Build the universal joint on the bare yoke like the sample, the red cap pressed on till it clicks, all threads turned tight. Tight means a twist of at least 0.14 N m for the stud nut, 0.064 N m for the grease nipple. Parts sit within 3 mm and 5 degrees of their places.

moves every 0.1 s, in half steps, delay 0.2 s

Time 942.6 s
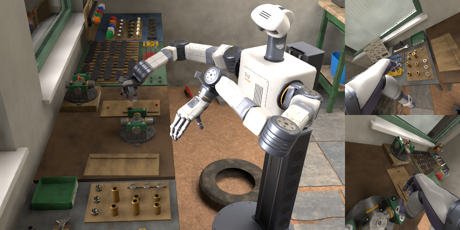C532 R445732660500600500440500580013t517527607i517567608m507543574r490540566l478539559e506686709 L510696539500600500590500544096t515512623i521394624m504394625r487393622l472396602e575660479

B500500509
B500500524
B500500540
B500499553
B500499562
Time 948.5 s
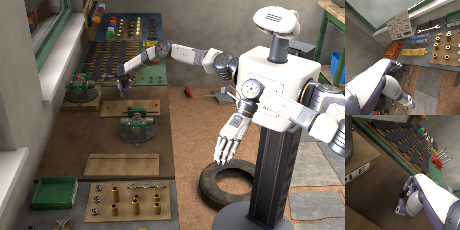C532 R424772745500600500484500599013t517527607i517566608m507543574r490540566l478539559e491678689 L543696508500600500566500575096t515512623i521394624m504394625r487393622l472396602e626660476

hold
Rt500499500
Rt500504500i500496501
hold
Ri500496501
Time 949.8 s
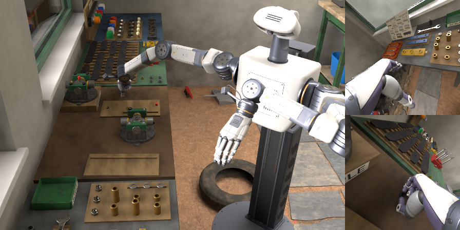C532 R424772745500600500485500599005t517532606i518560607m507543572r490540565l479539558e491679689 L543696508500600500566500575096t515512623i521394624m504394625r487393622l472396602e626660476

Rm500500497r500500497l500500498
Rm500500497r500500497l500500498
Rm500500497r500500497l500501498
R500498498
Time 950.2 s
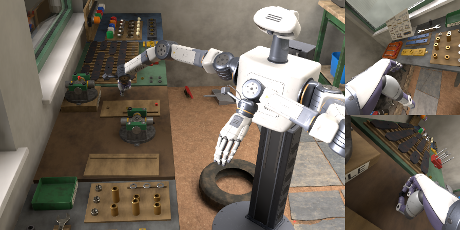C532 R424772745500600500485499599005t518533606i518560607m507544568r490540561l479540555e491679689 L544696508500600500566500575096t515512623i521394624m504394625r487393622l472396602e626660476

R500492500m500500497r500501498l500501498
R502478500500498498500
R504468498500494498500
R507468488498482500500m500501499r500501499l500501498
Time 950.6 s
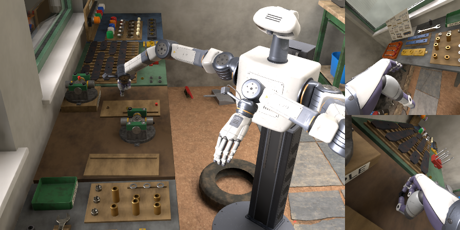C532 R424771745500600500484500599005t518532606i518560608m507544565r490540558l479541553e491678689 L543696508500600500566500575096t515512623i521394624m504394625r487393622l472396602e626660476

R510474481500468502500
R512480473500458502500
R512488469500452500500t500507497m500501499r499501499e547464536
R515490467500450500500
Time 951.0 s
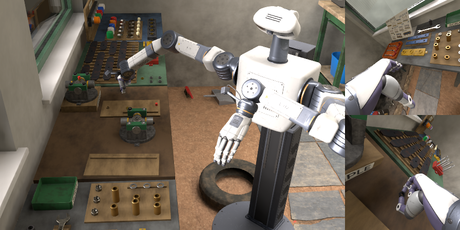C532 R425765742500600500468500595005t518532606i518560608m507544563r490541557l478542551e498671696 L543696508500600500566500575096t515512623i521394624m504394625r487393622l472396602e626660476

R515490465498448500500
R515490467498448500500
R515492467500450500500
R517492467500450500500
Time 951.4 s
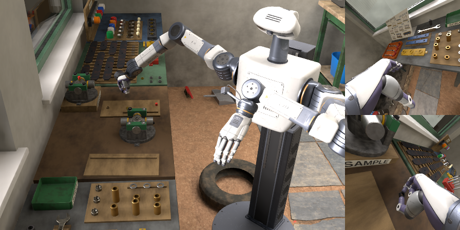C532 R428762734500600500435500576005t518532606i518560608m507545562r490542556l478542551e507663703 L543696508500600500566500575096t515512623i521394624m504394625r487393622l472396602e626660476

R515490467498450500500
R514492469498452500500
R514492471500456500500e521488510
R512492475500458500500e536510523
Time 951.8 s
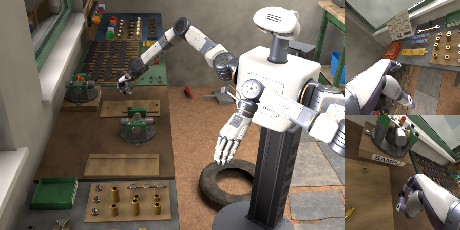C532 R431760727500600500412500547005t518532606i518560608m507545562r490542556l478542551e513658705 L543696508500600500566500575096t515512623i521394624m504394625r487393622l472396602e626660476

R512492475500458500500
R512492473500456500500
R514492469500452500500
R515492467500450500500
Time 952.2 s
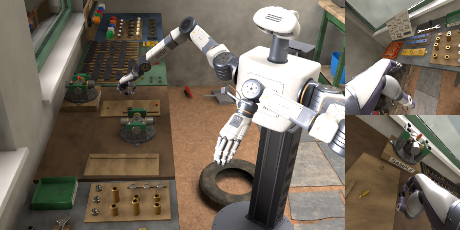C532 R434758722500600501402500518005t518532606i518560608m507545562r490542556l478542551e520659709 L543696508500600500566500575096t515512623i521394624m504394625r487393622l472396602e626660476

R515490465500448500500
R515490465500446500500
R515490467500446500500
R514490469500448500500
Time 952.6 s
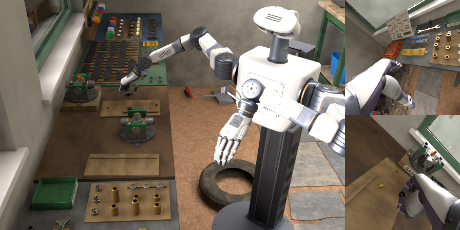C532 R437757715500600500402500482005t518532606i518560608m507545562r490542556l478542551e534673716 L543696508500600500566500575096t515512623i521394624m504394625r487393622l472396602e626660476

R514490469500448500500
R515490467500448500500
R515490467500448500500
R515490467500450500500
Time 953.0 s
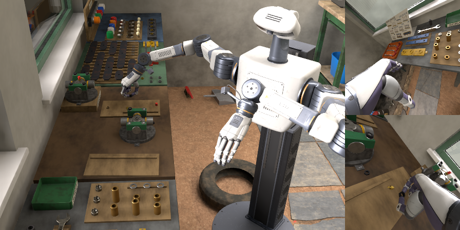C532 R440755708500600500416500446005t518532606i518560608m507545562r490542556l478542551e537683716 L543696508500600500566500575096t515512623i521394624m504394625r487393622l472396602e626660476

R515490467500450500500
R515492467500448498500
R513492467500448498500
R513490467500448500500
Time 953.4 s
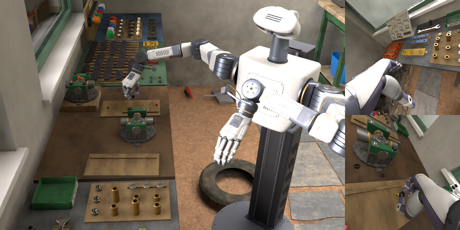C532 R443752701499600500441500419005t518532606i518560608m507545562r490542556l478542551e534687715 L543696508500600500566500575096t515512623i521394624m504394625r487393622l472396602e626660476

R515490467500450500500
R515490467500450498500
R515490467500448498500
R515492467500448500500
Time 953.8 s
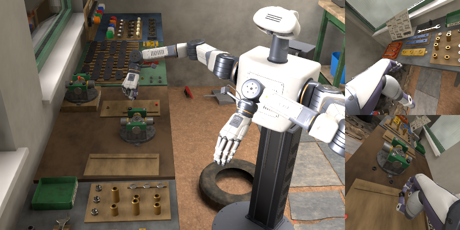C532 R446750693500600500476500403005t518532606i518560608m507545562r490542556l478542551e528687713 L543696508500600500566500575096t515512623i521394624m504394625r487393622l472396602e626660476

R515492467498450500500
R515490467500450498500
R514490469500450498500
R514492469500452500500
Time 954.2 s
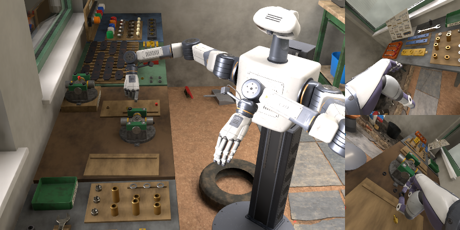C532 R450748686500600499514499401005t518532606i518560608m507545562r490542556l478542551e522686711 L543696508500600500566500575096t515512623i521394624m504394625r487393622l472396602e626660476

R512492469500452500500
R515490467500450498500
R515490467500450498500
R515492467500450500500
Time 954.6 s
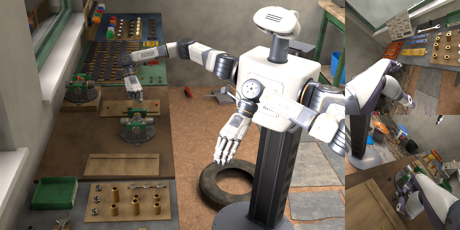C532 R452746680500600500549500413005t518533606i518560608m507545562r490542556l478542551e516684708 L543696508500600500566500575096t515512623i521394624m504394625r487393622l472396602e626660476

R515490467500450500500
R515490467500450500500
R513490467500450500500
R513490465500450498500
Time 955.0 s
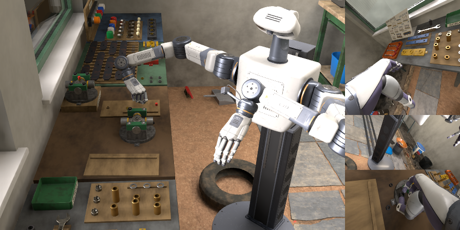C532 R456744673500600500577500437005t518532606i518560608m507545562r490542556l478542551e510681705 L543696508500600500566500575096t515512623i521394624m504394625r487393622l472396602e626660476

R515490465500448498500
R515492467500450500500
R515492467500450500500
R514494471500454500500
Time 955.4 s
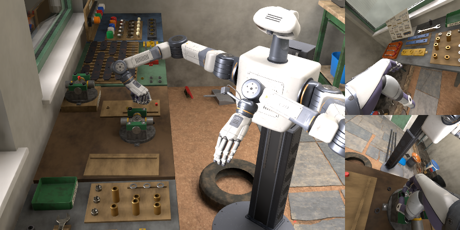C532 R459742665500600500595500470005t518532606i518560608m507545562r490542556l478542551e505679702 L543696508500600500566500575096t515512623i521394624m504394625r487393622l472396602e626660476

R512500475500462498500
R507508483500474498500
R503512492500486500500
R500510498
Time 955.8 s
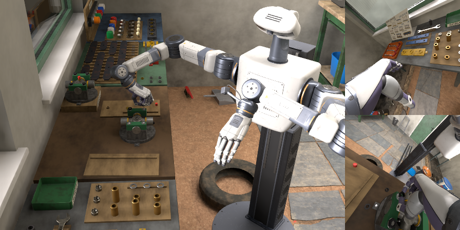C532 R461742659501600500600499501005t518533606i518560608m507545562r490542556l478542551e501678699 L543696508500600500566500575096t515512623i521394624m504394625r487393622l472396602e626660476

hold
hold
hold
hold
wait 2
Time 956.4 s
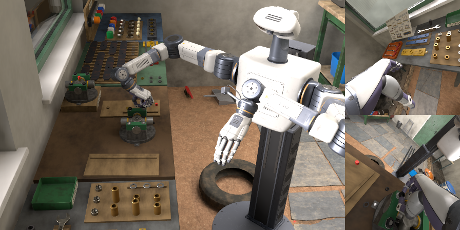C532 R462743659501600500600499504005t518533606i518560608m507545562r490542556l478542551e500677698 L543696508500600500566500575096t515512623i521394624m504394625r487393622l472396602e626660476

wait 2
R502502500502500498500
R502506502504500498500
R500508500
R500508500
hold
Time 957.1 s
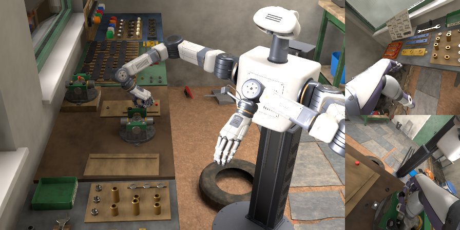C532 R462744659501600502600499504006t518532606i518560608m507545562r490542556l478542551e499677697 L543696508500600500566500575096t515512623i521394624m504394625r487393622l472396602e626660476

hold
R500502500500540500500e515512511
R498502500500580500500
R498502502498598500500
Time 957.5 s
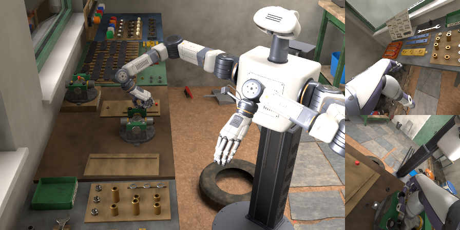C532 R462745659501600502600499502005t518533606i518560608m507545562r490542556l478542551e499677697 L543696508500600500566500575096t515512623i521394624m504394625r487393622l472396602e626660476

R498502502500600500500
R498502502500602500500e565522541
R500502502500594500500
R500500500498560500500
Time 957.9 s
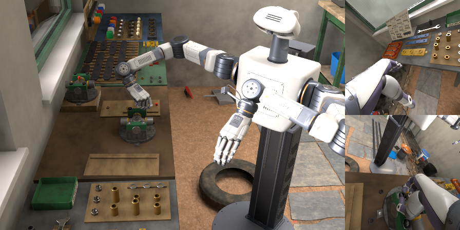C532 R461745659503600501577499436005t517532606i518560608m507545562r490542556l478542551e507680703 L543696508500600500566500575096t515512623i521394624m504394625r487393622l472396602e626660476

R502496500
hold
hold
hold
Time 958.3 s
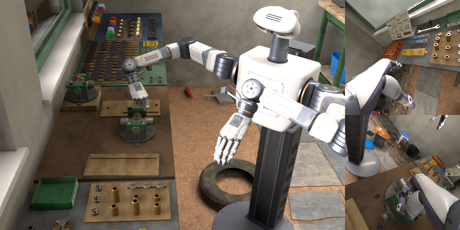C532 R461745659503600499549498413005t517532606i518560608m507545562r490542556l478542551e517683709 L543696508500600500566500575096t515512623i521394624m504394625r487393622l472396602e626660476

hold
R502502498502500504500t500503498i501496498
R504508502502500506500t501500500i500499500
R511508517t500498500i500502500
R512506527i500502500
R483502511500502500500t500498500
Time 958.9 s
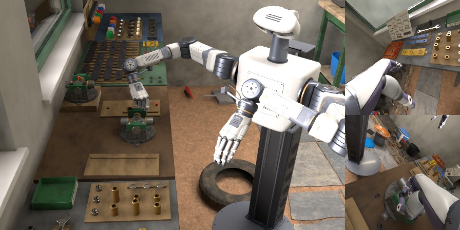C532 R461745659501600500549499413006t517532606i518560608m507545562r490542556l478542551e518683709 L543696508500600500566500575096t515512623i521394624m504394625r487393622l472396602e626660476

R455500483t500499500
R467500461502502502500t500501500
R499502462502502500500t500501500i500495498
R539500489500502500500i500499499m500499504r500499502l500499501
